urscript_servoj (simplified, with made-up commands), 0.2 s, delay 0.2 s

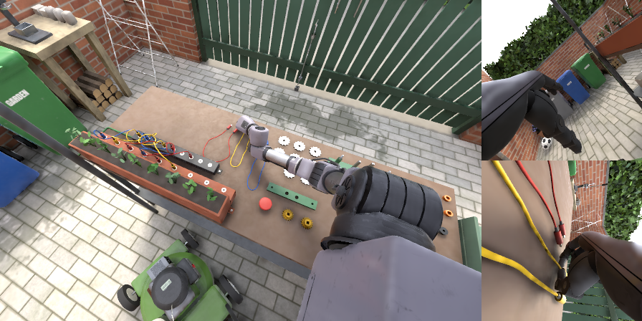R joints -2 34 68 -25 -28 24, 460 -653 4, 7 -67 -74, 99 -5 14, 0, tips 15 37 109, 21 54 110, 5 44 74, -11 40 66, -27 37 59. L joints -30 24 129 1 -27 15, 417 322 138, 55 1 -83, -82 16 -54, 96, tips 15 12 123, 26 -105 124, 5 -106 125, -16 -106 122, -40 -102 103. Torso joints 526. Base. Head -63 60. Camera 190 -59 782, 23 -44 -87, -89 -45 0
right: servoj([-0.0424, 0.5944, 1.1943, -0.4355, -0.4824, 0.4232])
right: rq_move(255)
right: set_thumb([0.015, 0.037, 0.109])
right: set_index([0.021, 0.054, 0.110])
right: set_middle([0.005, 0.044, 0.074])
right: set_ring([-0.011, 0.040, 0.066])
right: set_little([-0.027, 0.037, 0.059])
left: servoj([-0.5236, 0.4202, 2.2460, 0.0248, -0.4783, 0.2535])
left: rq_move(0)
left: set_thumb([0.015, 0.012, 0.123])
left: set_index([0.026, -0.105, 0.124])
left: set_middle([0.005, -0.106, 0.125])
left: set_ring([-0.016, -0.106, 0.122])
left: set_little([-0.040, -0.102, 0.103])
set_torso([0.526])
set_base([0.000, 0.000, 0.0000])
set_head([-1.0989, 1.0507])

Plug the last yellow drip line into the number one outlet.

right: servoj([-0.0708, 0.6220, 1.2939, -0.3491, -0.5518, 0.3749])
right: set_thumb([0.016, 0.046, 0.104])
right: set_index([0.020, 0.045, 0.104])
right: set_middle([0.005, 0.044, 0.069])
right: set_ring([-0.011, 0.040, 0.061])
right: set_little([-0.027, 0.037, 0.055])
left: servoj([-0.5223, 0.4181, 2.2466, 0.0269, -0.4798, 0.2500])
set_base([0.000, 0.000, -0.0001])
set_head([-1.0976, 1.0506])
